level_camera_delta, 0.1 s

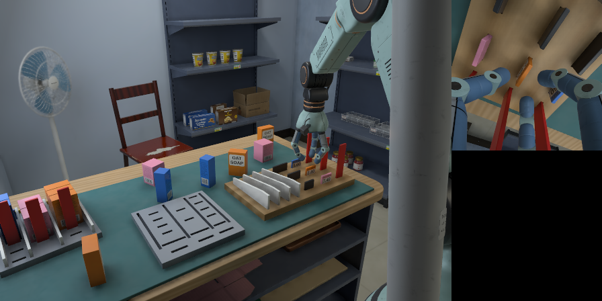R 251 427 929, 0 100 0, -53 0 85, 34, tips 0 -30 147, 20 11 147, -20 11 147. Base. Camera 1378, -1 40 92, 100 3 0

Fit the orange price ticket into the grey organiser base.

R500504501501500500486t500509498i493496498m507496498 B500500500
